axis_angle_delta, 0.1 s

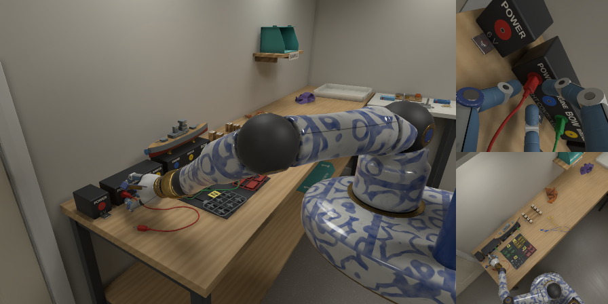R 703 210 45, 89 0 -45, 22 -87 44, 30, tips 0 -23 147, 20 11 146, -20 11 147. Base. Camera 49 671 514, 51 -76 -41, -83 -55 0

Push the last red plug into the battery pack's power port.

position: -3.4 0.3 1.9; rotation: -0.07 0.24 0.97 3.2; gripper: 3.0; thumb: 0.0 0.0 0.0; index: 0.0 0.0 0.0; middle: 0.0 0.0 0.0
base: 0.0 0.0 0.0
